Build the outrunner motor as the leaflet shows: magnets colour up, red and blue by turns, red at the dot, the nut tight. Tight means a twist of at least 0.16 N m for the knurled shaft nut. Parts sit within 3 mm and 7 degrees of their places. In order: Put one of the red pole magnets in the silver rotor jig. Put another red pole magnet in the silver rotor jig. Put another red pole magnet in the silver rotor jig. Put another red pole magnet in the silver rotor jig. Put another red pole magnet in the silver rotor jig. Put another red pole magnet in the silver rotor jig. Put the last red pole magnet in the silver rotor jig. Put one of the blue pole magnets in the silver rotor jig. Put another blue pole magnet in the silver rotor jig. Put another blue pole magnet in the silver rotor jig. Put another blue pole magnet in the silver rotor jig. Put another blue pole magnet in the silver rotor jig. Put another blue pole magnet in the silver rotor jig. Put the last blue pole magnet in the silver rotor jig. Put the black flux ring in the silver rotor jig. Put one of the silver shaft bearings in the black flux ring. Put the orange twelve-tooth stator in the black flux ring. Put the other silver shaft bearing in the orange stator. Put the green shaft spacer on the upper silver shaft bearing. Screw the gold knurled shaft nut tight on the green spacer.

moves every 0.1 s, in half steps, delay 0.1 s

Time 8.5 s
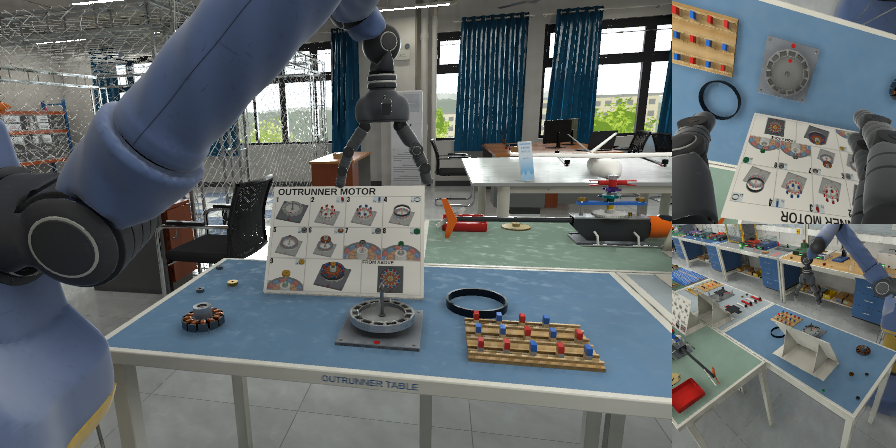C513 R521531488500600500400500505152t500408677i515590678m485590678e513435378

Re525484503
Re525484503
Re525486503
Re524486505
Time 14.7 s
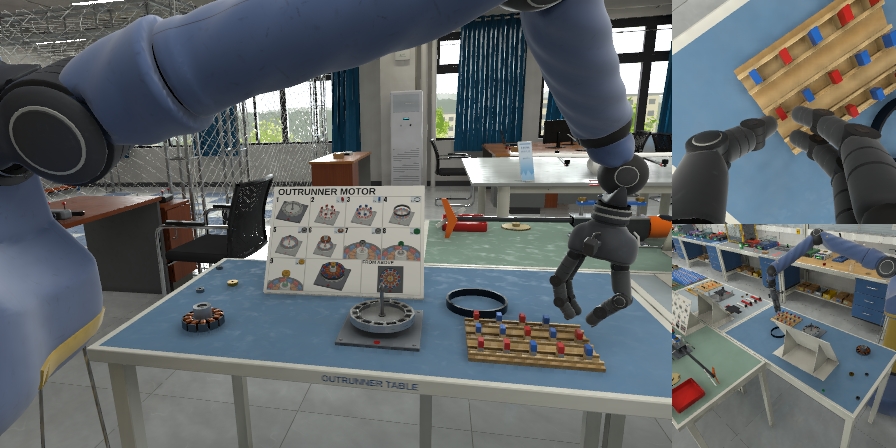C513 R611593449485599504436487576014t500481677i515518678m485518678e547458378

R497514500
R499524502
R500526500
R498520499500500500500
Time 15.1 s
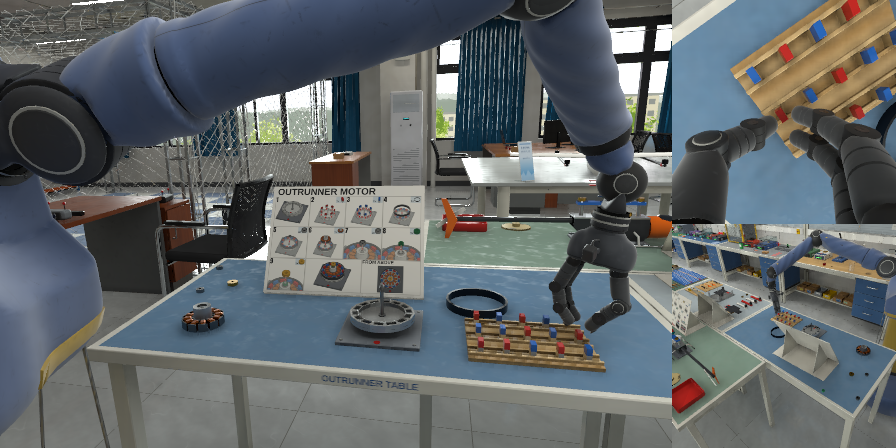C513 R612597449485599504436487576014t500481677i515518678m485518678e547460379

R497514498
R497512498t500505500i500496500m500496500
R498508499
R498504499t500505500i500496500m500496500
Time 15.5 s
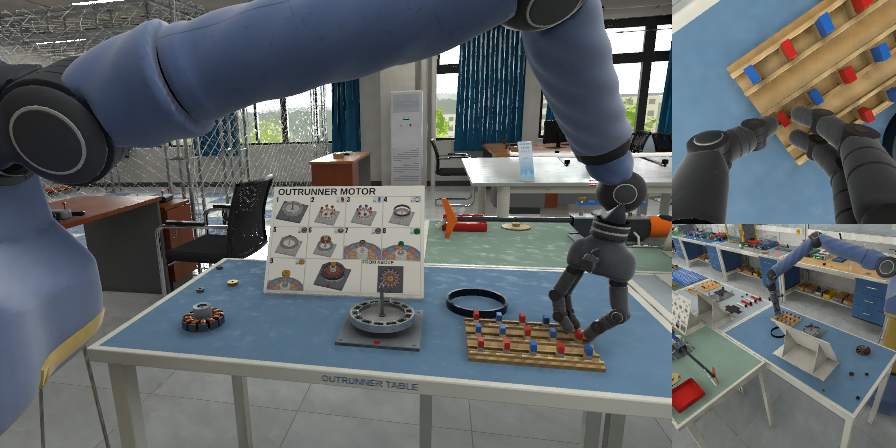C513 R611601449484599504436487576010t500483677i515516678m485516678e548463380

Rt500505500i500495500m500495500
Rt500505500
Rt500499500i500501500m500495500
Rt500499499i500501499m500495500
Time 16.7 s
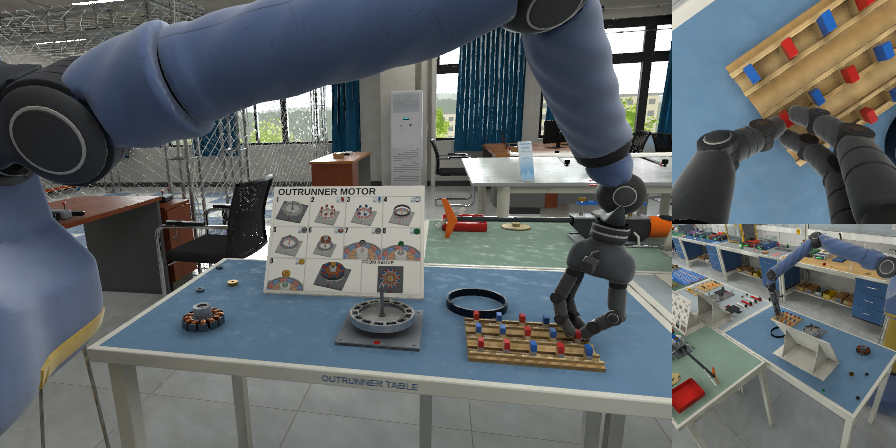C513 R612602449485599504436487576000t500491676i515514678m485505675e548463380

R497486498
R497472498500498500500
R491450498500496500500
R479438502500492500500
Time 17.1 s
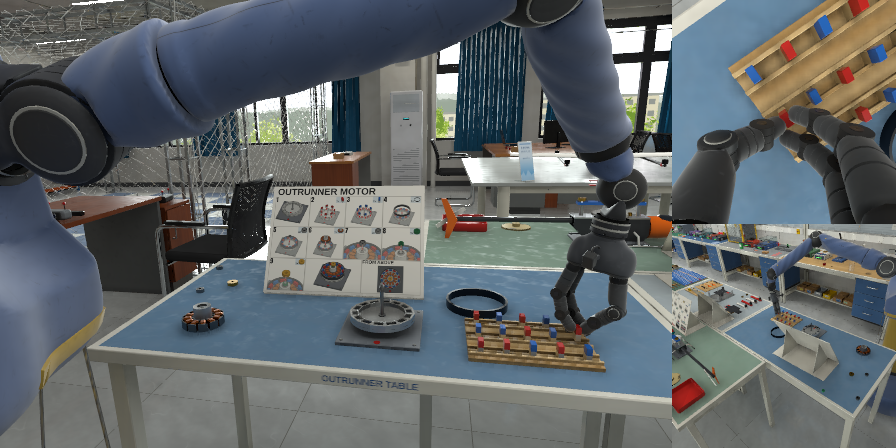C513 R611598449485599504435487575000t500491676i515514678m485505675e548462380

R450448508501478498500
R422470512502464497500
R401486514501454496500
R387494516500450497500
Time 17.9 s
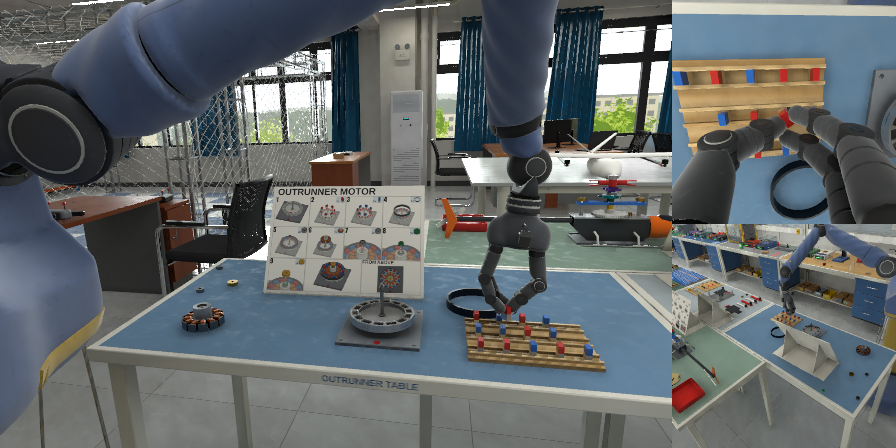C513 R575590455489599496404491526000t500491676i515514678m485505675e541444375

R381496517499446502500
R383496518499446502500
R383496518498446503500
R383496518498448503500
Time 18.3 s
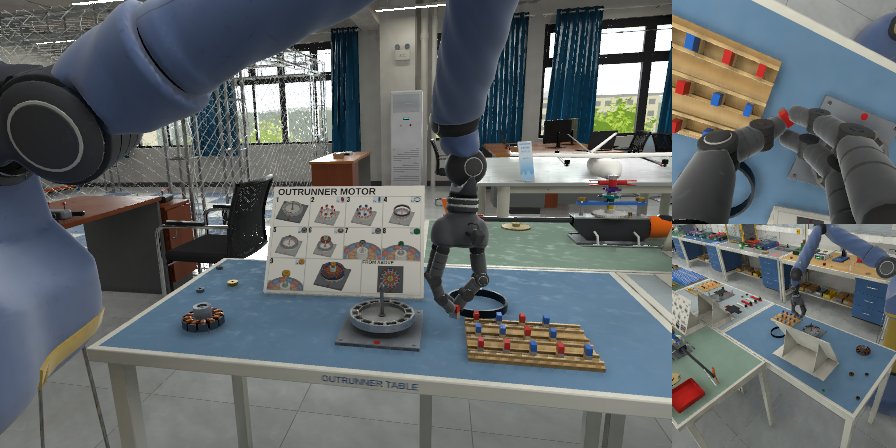C513 R550590459493599492401492486000t500491676i515514678m485505675e540439378

R383496518498448503500
R384496516496448505500
R394498516496452505500
R411500514496460505500
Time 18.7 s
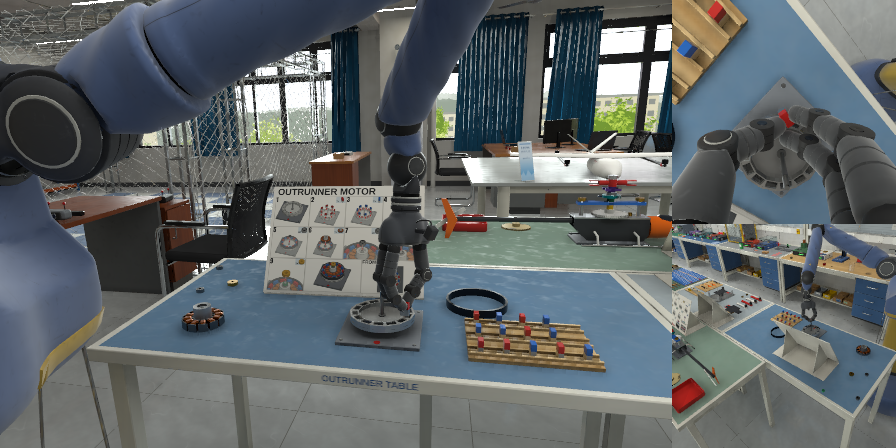C513 R525590463495599487414489450000t500491676i515514678m485505675e541441384

R440506508498474503500
R469510502499486502500
R487506501
hold
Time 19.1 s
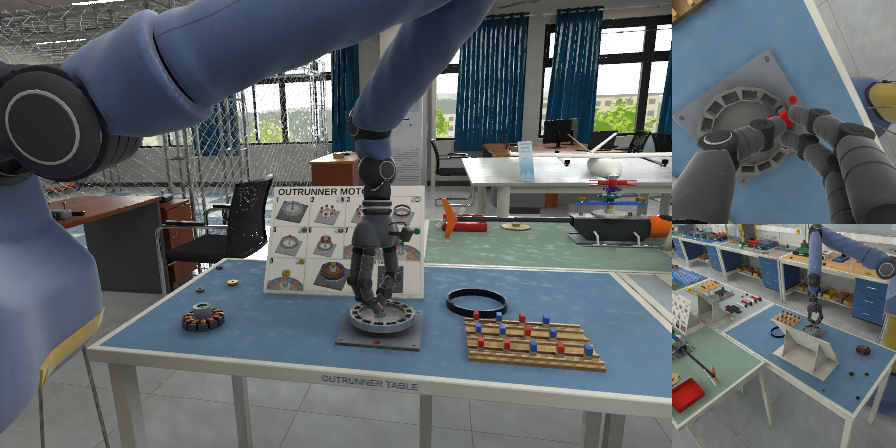C513 R515591465497599485424488436000t500491676i515514678m485505675e544448390

Rt500507497i500488495
hold
hold
R497498500
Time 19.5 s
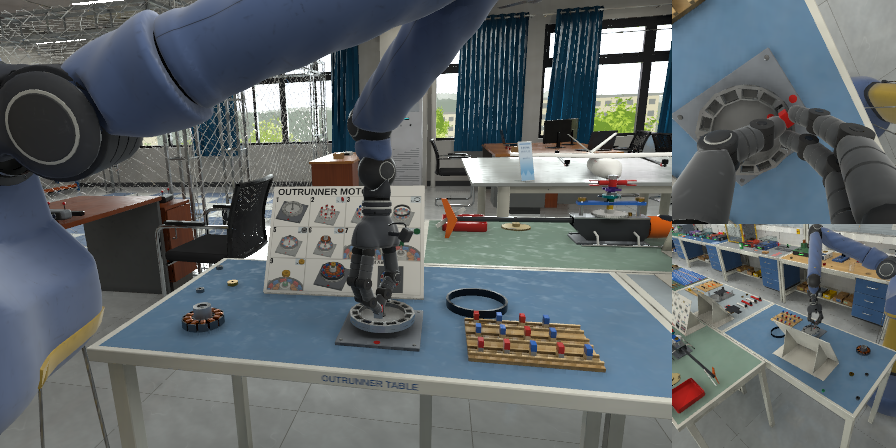C513 R514592465496599485424487436000t500491676i515514678m485505675e545448390

R496498502500502500500
hold
R497500500
R498504499
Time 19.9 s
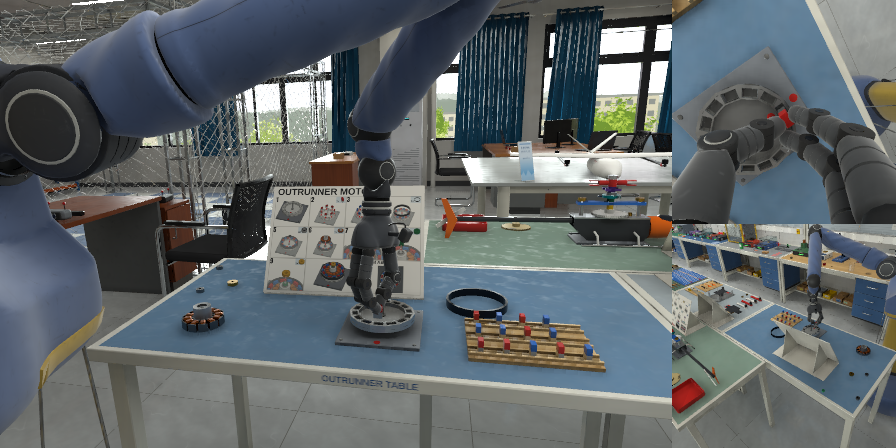C513 R514592465496599484424487437000t500491676i515514678m485505675e545449391

R498508499
R498508499
R498508499
R497508498
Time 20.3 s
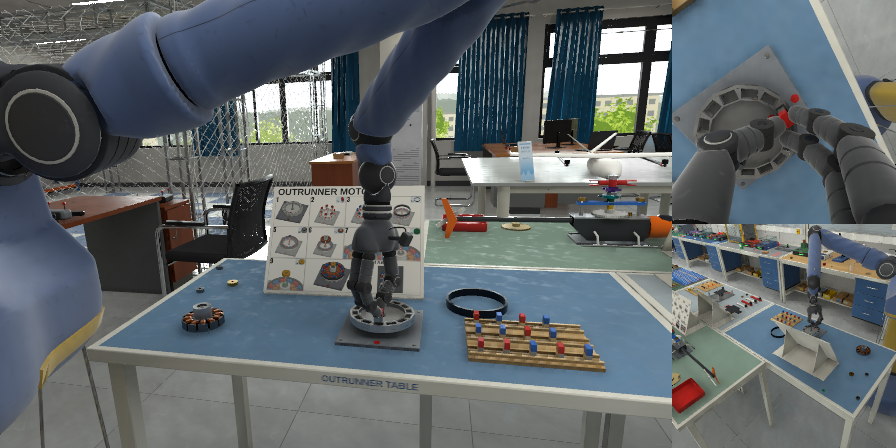C513 R514594466496599484424487437000t500491676i515514678m485505675e545451391

R497508498
R497508498
R498508499
hold
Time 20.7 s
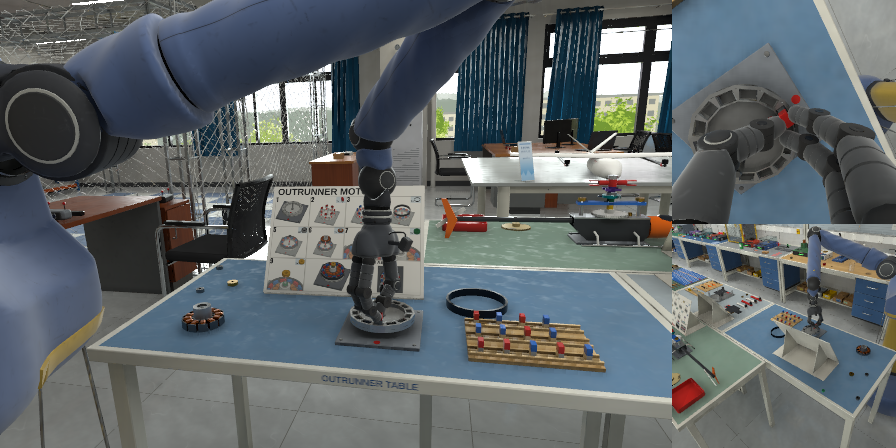C513 R514596466496599484424487437000t500491676i515514678m485505675e546453392

hold
hold
Rt500505498i500491497m500499500
R497494498t500501499i500497499
Rt500499500i500501500m500501500
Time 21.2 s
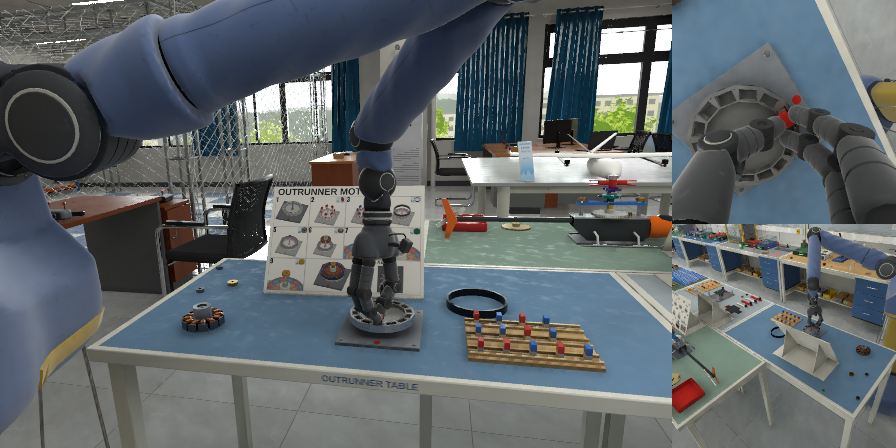C513 R514597466496599485424487437000t500490676i515514678m485505676e546453392

Rt500498500i500502500m500503500
R498496499t500497500i500504500m500504500
Rt500495500i500504500m500506501
Rt500493500i500505500m500507502
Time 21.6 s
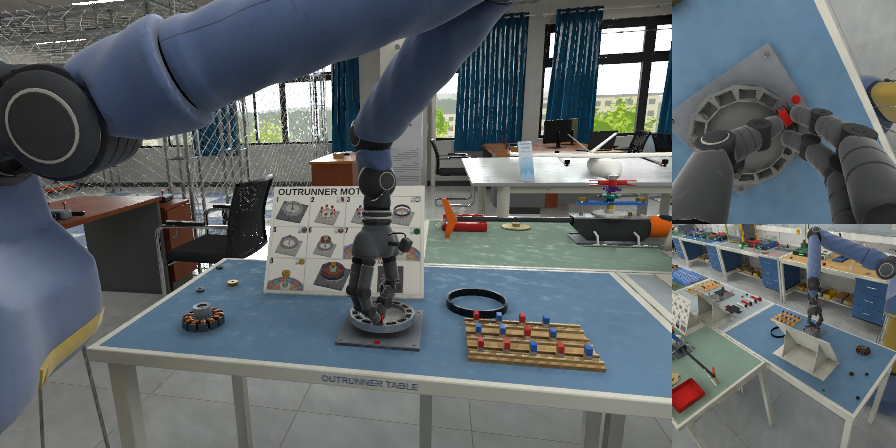C513 R514597466496599485424487437003t500487677i515517679m485508676e546453392

Ri500501500m500507502
R498490499i500499499m500505501
R500478500500502500500m500504501
R516456502501514498500
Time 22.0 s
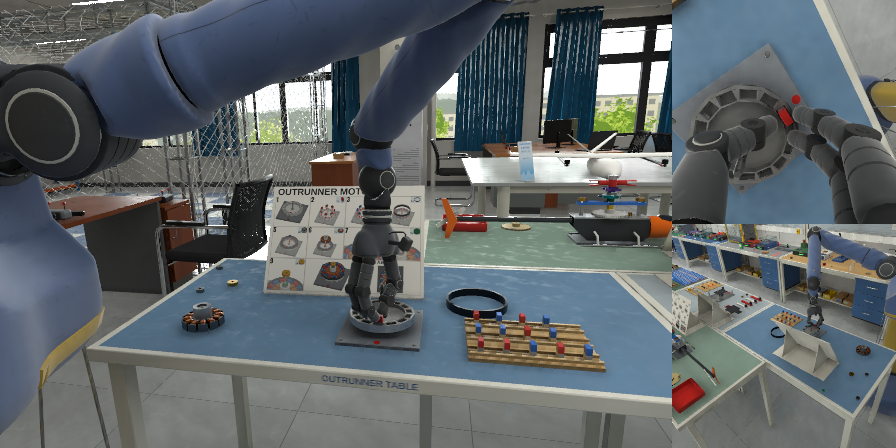C513 R514596466496599485424487437014t500481677i515519678m485516678e546452392

R538434503504532498500i500499500
R567436507504556498500
R592458513504576498500
R610482516504588498500
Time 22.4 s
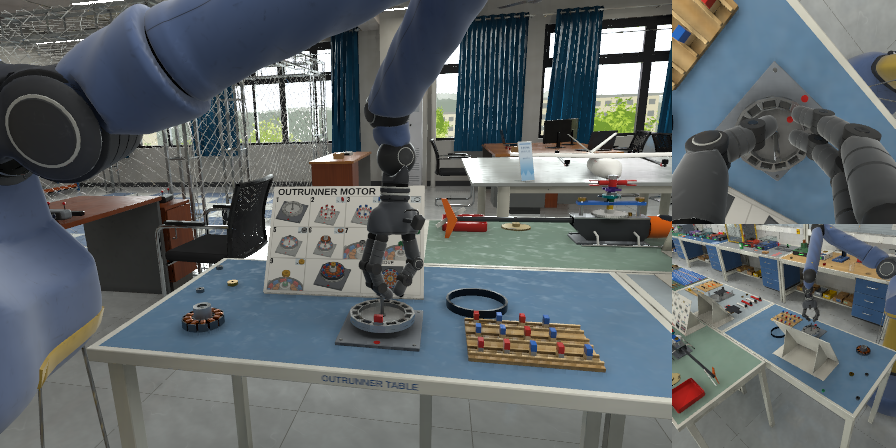C513 R525584467493599488408489463014t500481677i515518678m485517678e542442385

R614494517504592498500
R615506515503592500500
R613516516500590500500
R605534515499586502500
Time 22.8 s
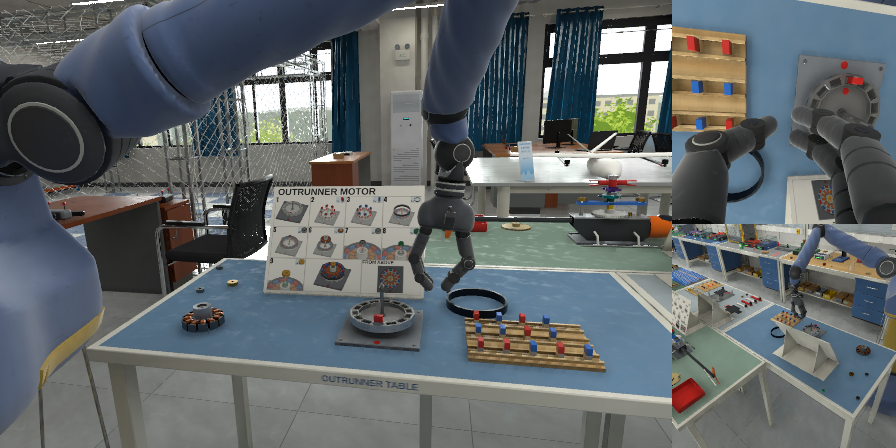C513 R550584471487599497405489529014t500481677i515518678m485517678e542444379

R597554514499580504500
R574556510500562503500
R544538505500538500500
R516514502500518497500
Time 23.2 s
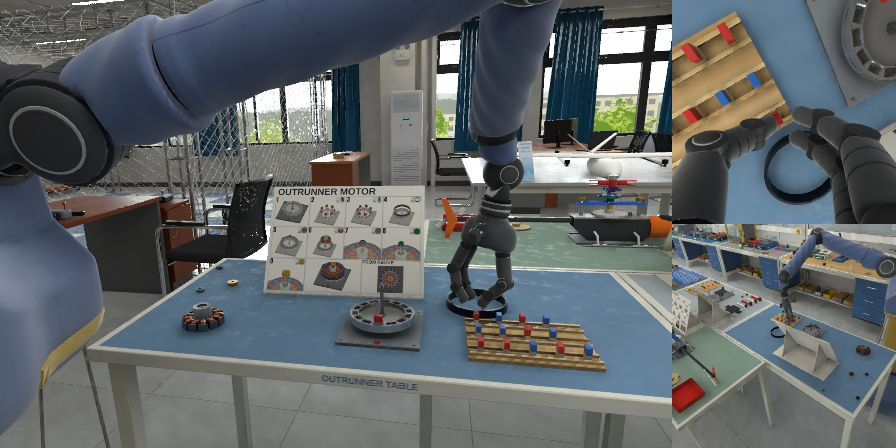C513 R568594474483599503431486571014t500481677i515518678m485517678e546457379

R500502500
hold
hold
hold
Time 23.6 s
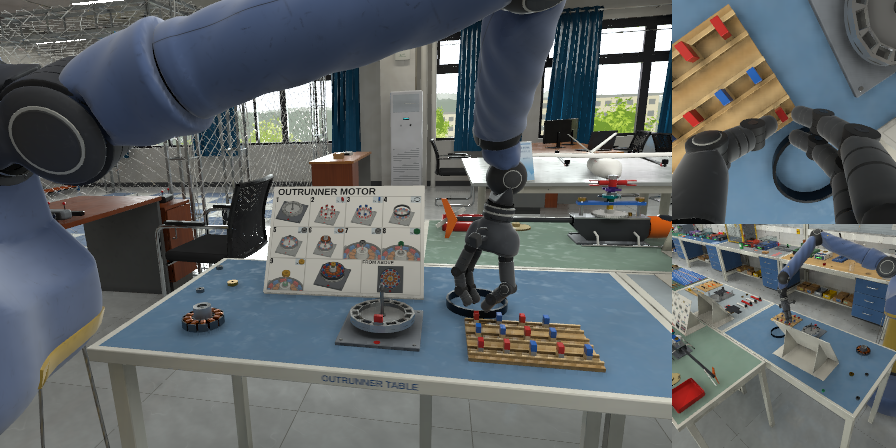C513 R570596474485599504436487576014t500481677i515518678m485517678e547458380

hold
R498504499
R497512498
R498518496
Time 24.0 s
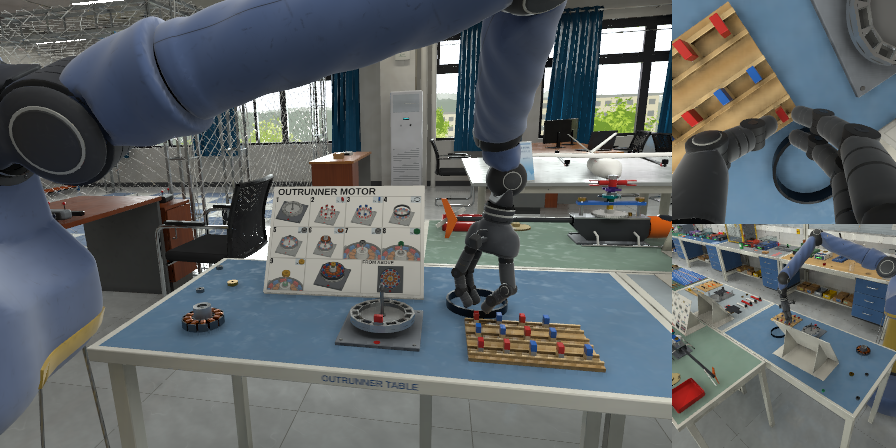C513 R570597474485599504436487576014t500481677i515518678m485517678e547459380

R500520497t500504500i500496500m500496500
R498516499t500505500i500495500m500495500
R498510499t500505500m500495500
Rt500505500i500495500m500495500
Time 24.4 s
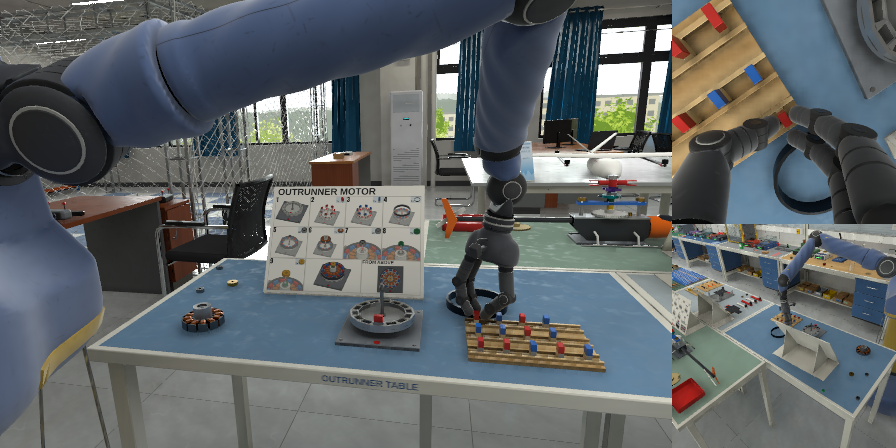C513 R570602474485599503436487576007t500485677i515514678m485514678e548461381

R497498498t500505500i500495500m500495500
Rt500500499i500500499m500495500
Rt500503498i500497498m500499499
Rt500507497i500494497m500497498
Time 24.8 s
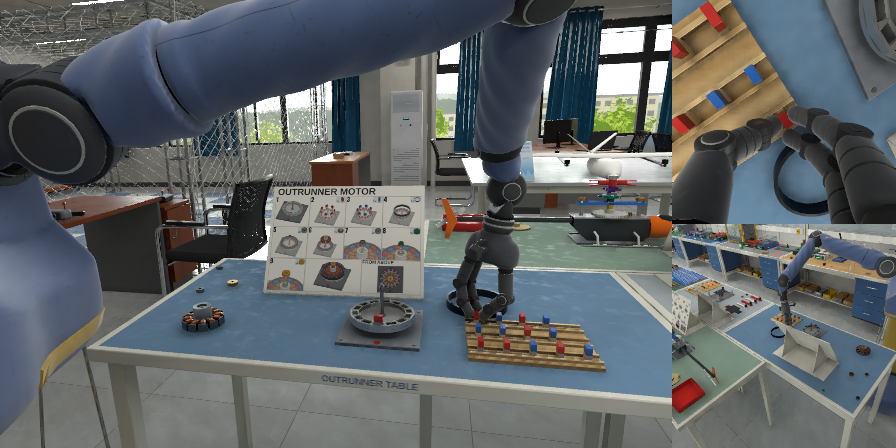C513 R570602474485599504436487576002t500487677i515513678m485508678e548461381

Rt500510496i500492497m500496497
R498494499
R498484499i500491497m500497499
R496470499t500507497
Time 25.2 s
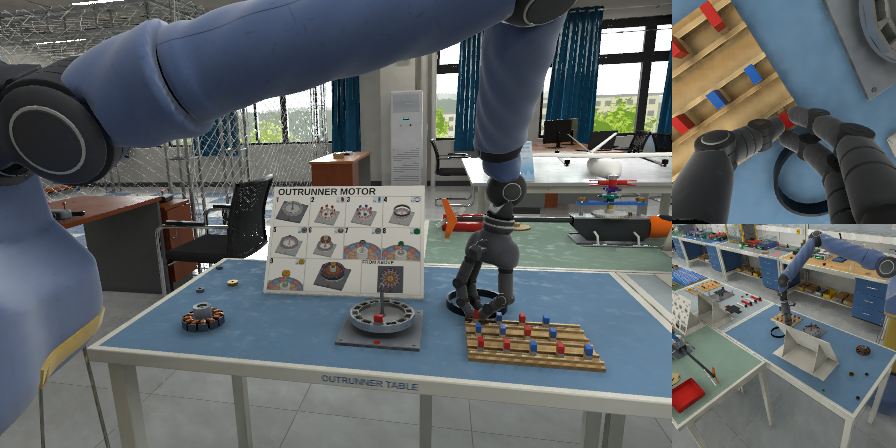C513 R570602474485599504436487576000t500490676i515513678m485505676e548461381

R488442496500504500500
R473420493500512500500
R440422483500526500500
R408442477500542500500
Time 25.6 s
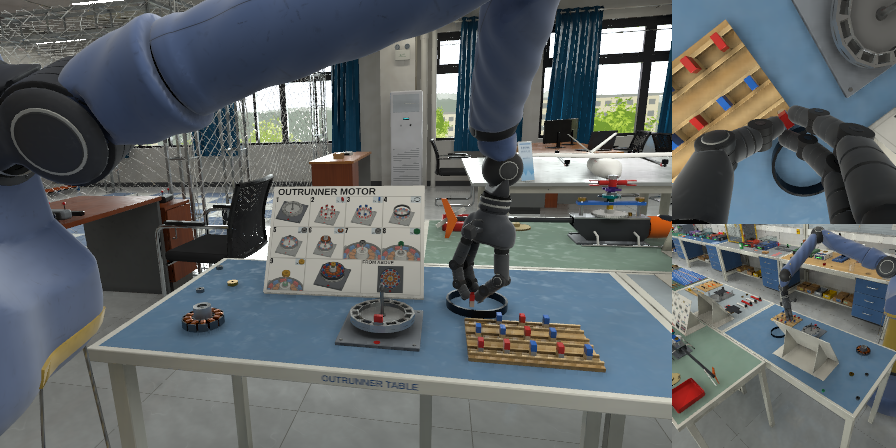C513 R566589473485599505441488580000t500489676i515513678m485504676e546455377

R389472473500552500500
R380498471500556500500
R381526472500556503500
R396542476502548504500
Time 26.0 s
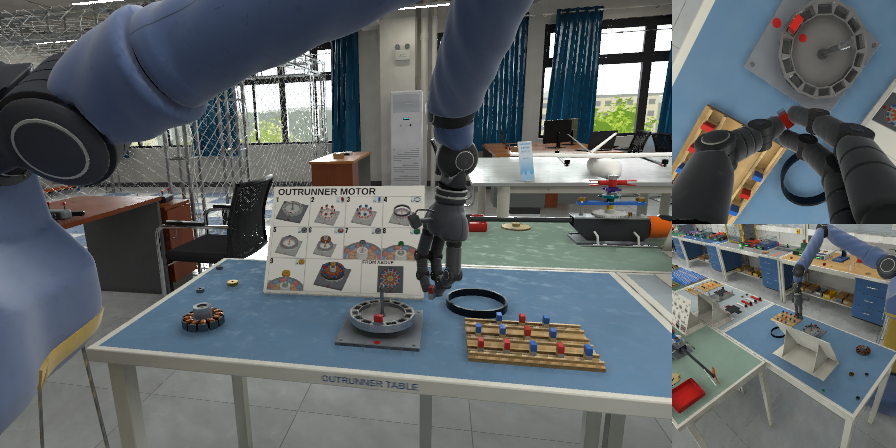C513 R543586468489599510475488596000t500489676i515513678m485504676e541448365

R427540484502532504500
R460526490500518503500
R482512494
hold
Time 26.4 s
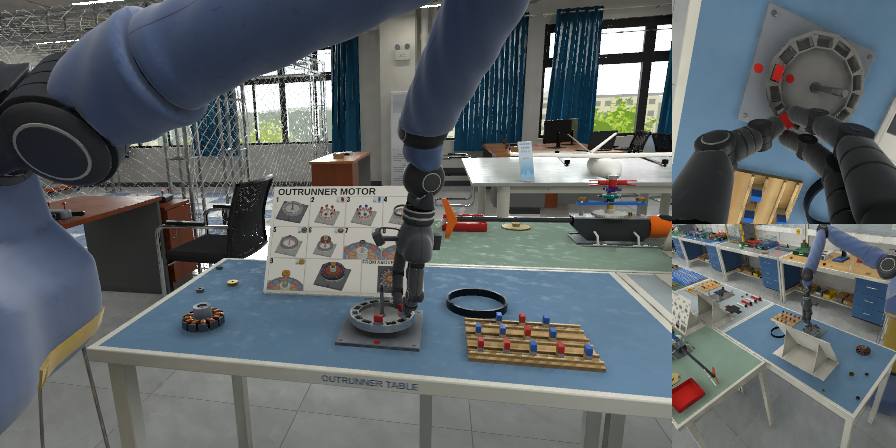C513 R530593465490599512497487599000t500489676i515513678m485504676e541450361

R498496499
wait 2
Ri500490496
R498498499
R500500497502502501500
R498502496
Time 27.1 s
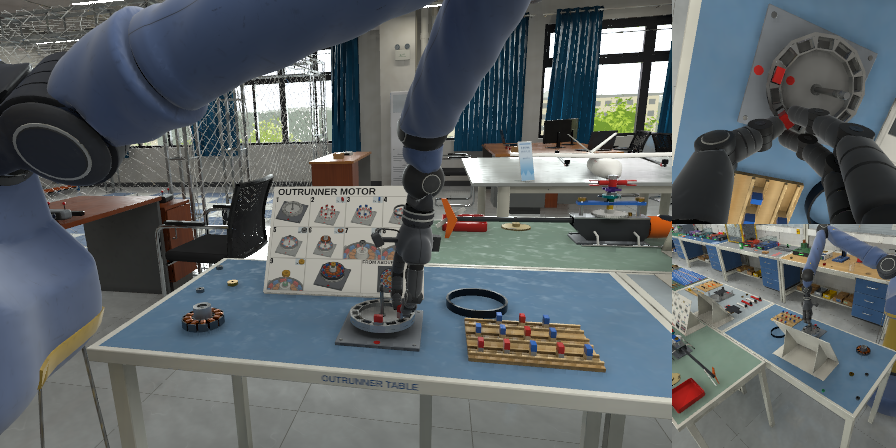C513 R530594465490599512497487599000t500489676i515513678m485504676e541451361

R497502498
R498504499
R498506499
R498506499
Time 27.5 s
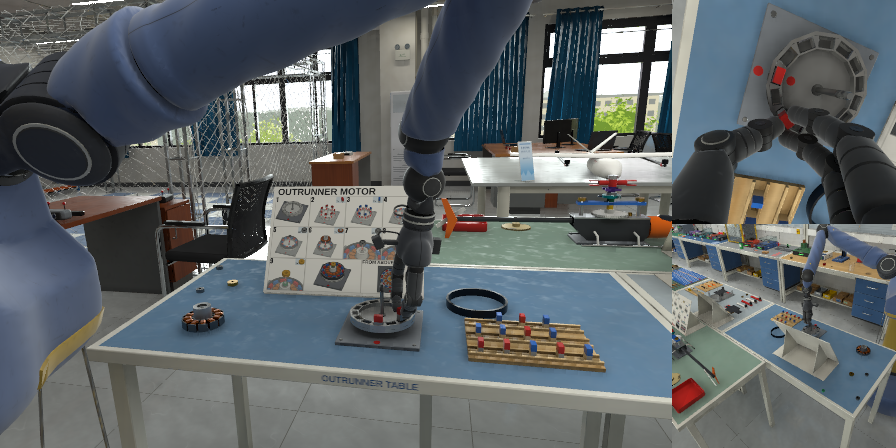C513 R530595465489599513498487599000t500489676i515513678m485504676e541451361

R498506499
R498504499
hold
R497498498
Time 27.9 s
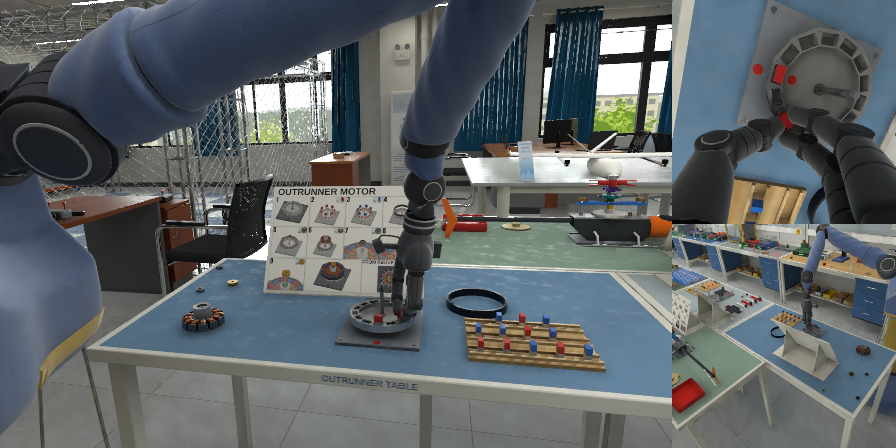C513 R530597465489599513498487599000t500489676i515513678m485504676e541452362

hold
hold
Rt500503499i500495498
R498494499t500499500i500499500m500499500
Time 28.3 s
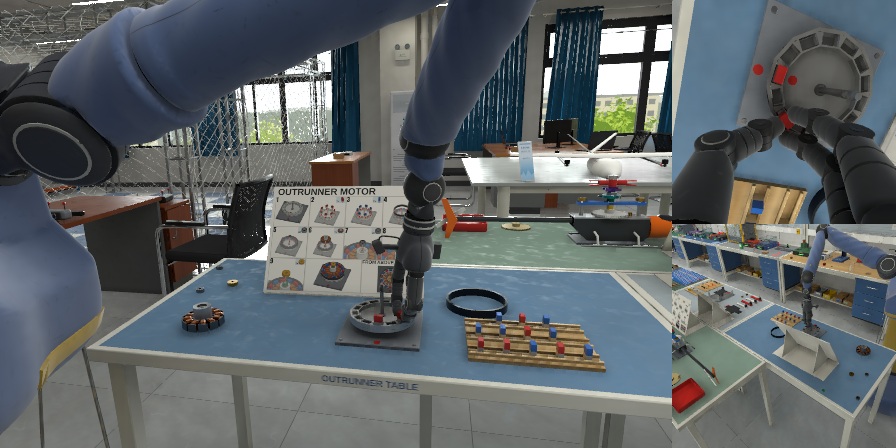C513 R530597465489599513498487599000t500489676i515513678m485504676e541452362

Rt500499500i500502500m500502500
Rt500498500i500503500m500504500
Rt500497499i500504499m500505500
Rt500495500i500505500m500508501
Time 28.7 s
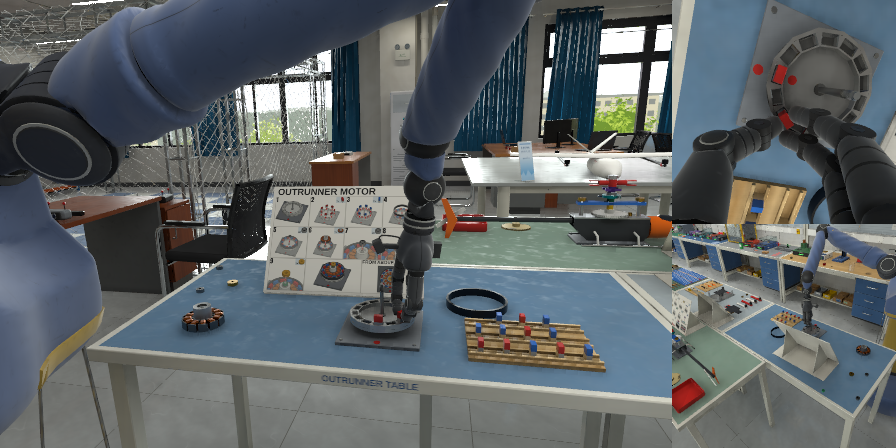C513 R530597465489599513498486599000t500487676i515515678m485506676e541452362

Rt500495500i500503500m500508501
R498494499i500500501m500507502
R498484499i500499500m500505501
R498474499t500499501m500503501
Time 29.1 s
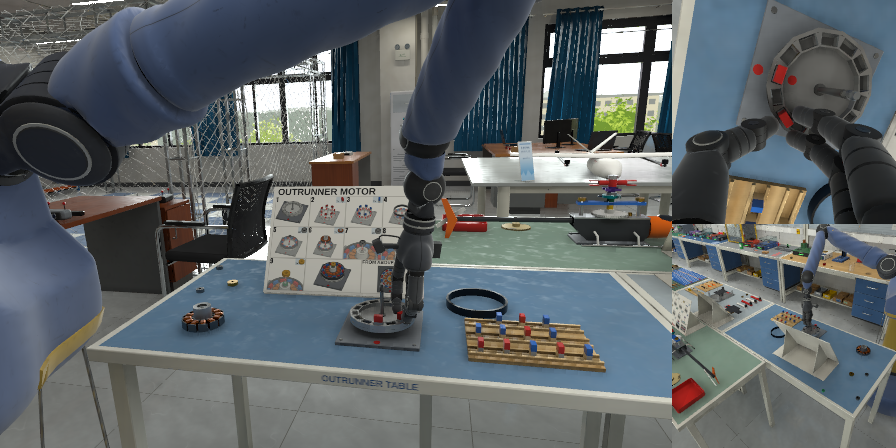C513 R530597465489599513498487599011t500483676i515519678m485513676e541452362

R504466495500496500500
R514464488500490500500
R539476474498476499500
R564490460498462499500
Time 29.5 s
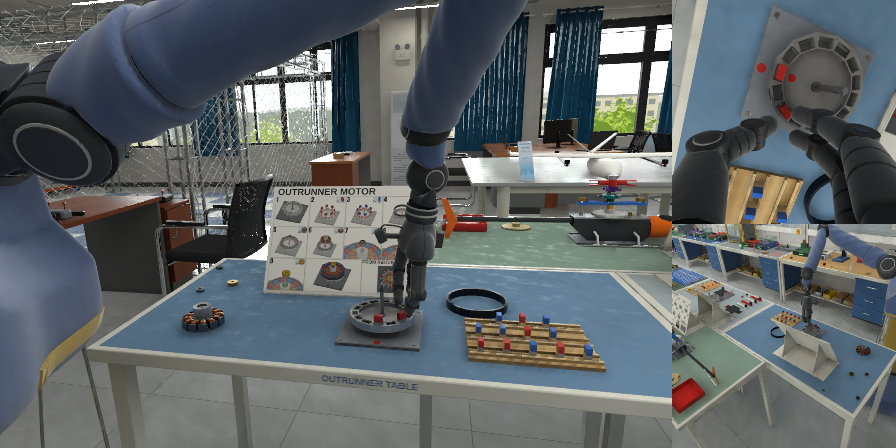C513 R531591464489599513494486599014t500481677i515518678m485517678e539448359

R585496448500452500500
R597498442501446498500
R597498442501444498500
R586500447500448500500
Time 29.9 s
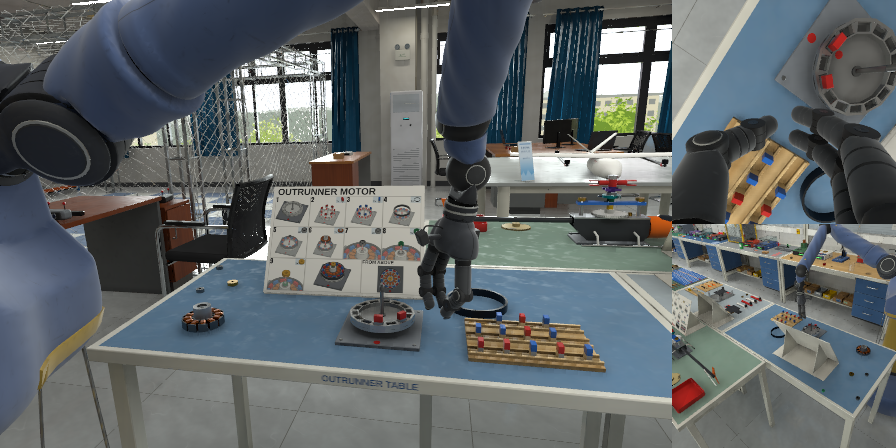C513 R549590454486599508462487591014t500481677i515518678m485517678e536441359

R562512459498462499500
R538526476500478497500
R515528489500490497500
R502520497
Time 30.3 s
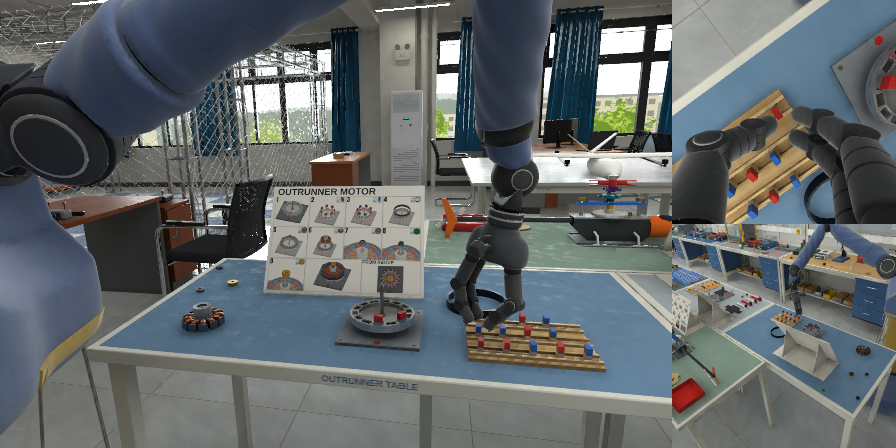C513 R563593445484599504437487577014t500481677i515518678m485517678e536439362

R496510499
hold
R498496499500500500500
hold
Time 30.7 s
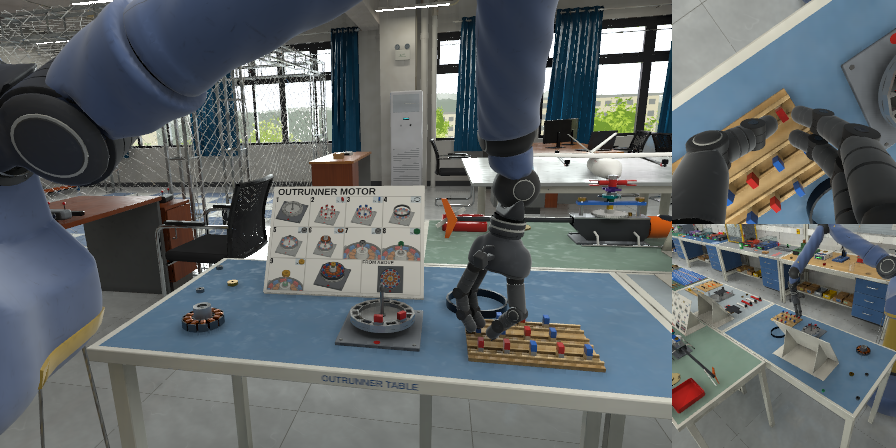C513 R563596445484599504436487576014t500481677i515518678m485517678e537441364

hold
R498506499
R497514498
R497518498
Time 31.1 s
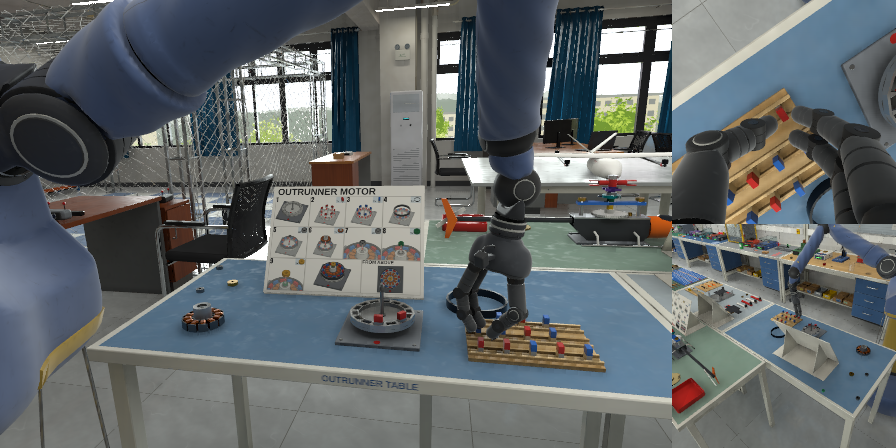C513 R564597445484599504436487576014t500481677i515518678m485517678e538441364

R498520499t500505499i500496500m500497500
R498516499i500495500m500496500
R498510499t500505500
Rt500504500i500495500m500496500
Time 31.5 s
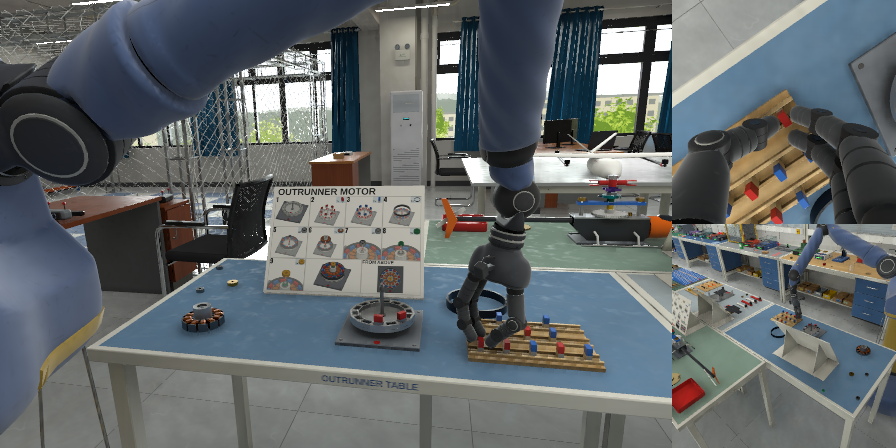C513 R564601445484599504436487576008t500484676i515515678m485515678e539444365

Rt500504500i500495500m500496500
Rt500499500i500500499m500496500
R497498500i500501499m500496500
Rt500502499i500497499m500501500
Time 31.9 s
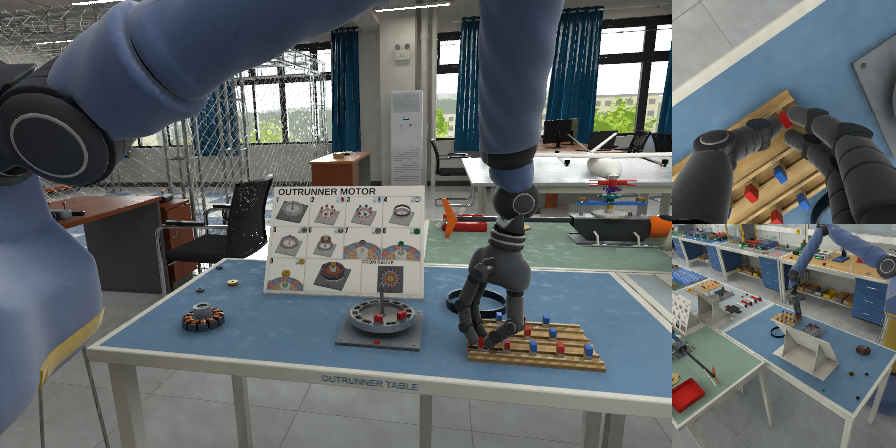C513 R564602445484599504436487576002t500487677i515513679m485510678e539444365

Rt500506498i500494499m500499499
Rt500510497i500491498m500496498
R497488498t500510496i500490497m500494498
R497476498i500490496
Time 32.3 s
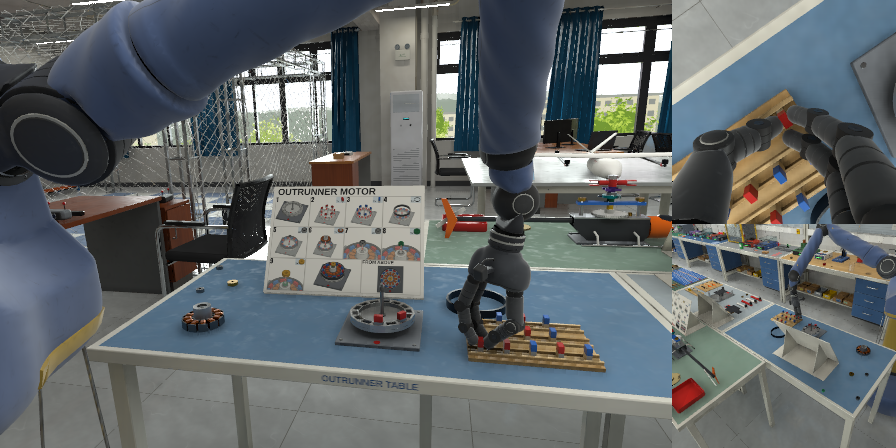C513 R564602445484599504436487576001t500488676i515512678m485509677e539444365

R496452502i500489496
R490434510500498500500
R473434527500494500500
R454450548500490500500
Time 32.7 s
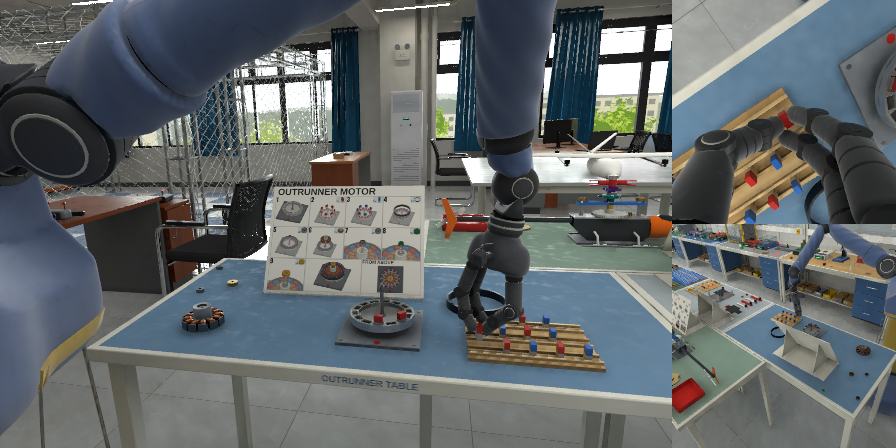C513 R563594446485599504436487575000t500489676i515512679m485504676e537439363

R440472568500486500500
R431490581500484500500
R426500584500484500500
R425502582499484502500e536560549
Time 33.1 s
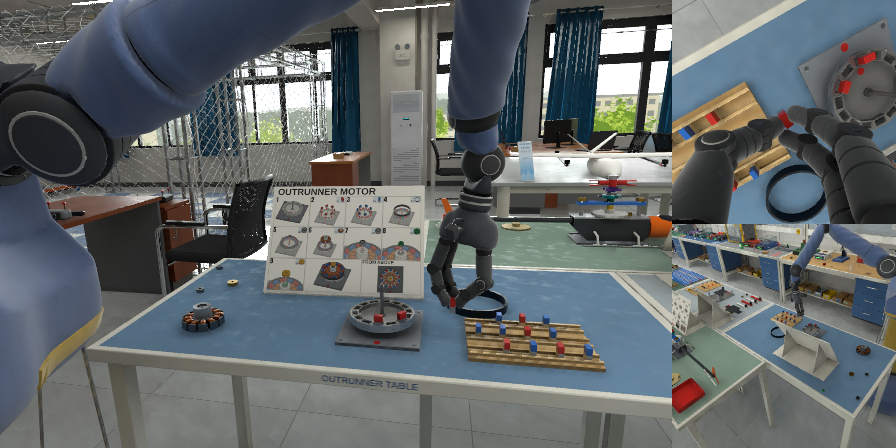C513 R551587459485599502429487569000t500489676i515512679m485504676e538440368

R433514575502486501500
R444526563502488501500
R460526540500492500500
R477518521500496500500
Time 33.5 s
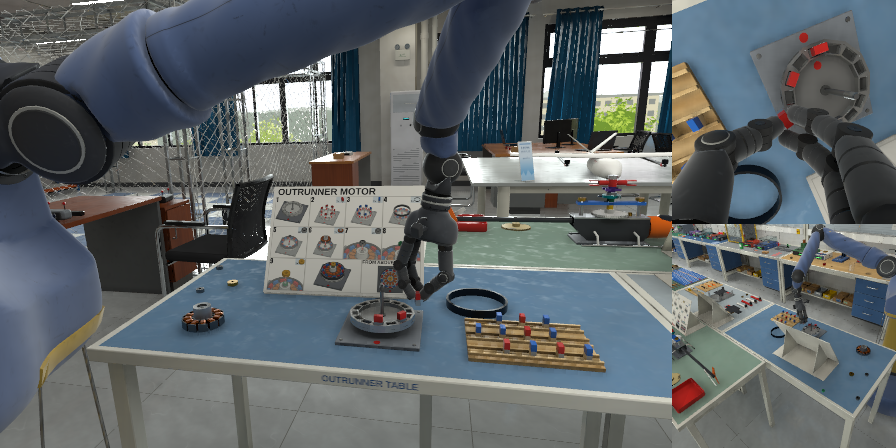C513 R539590474484599501423487562000t500489676i515512679m485504676e545453378

R490508507
hold
Rt500508497i500488495
hold
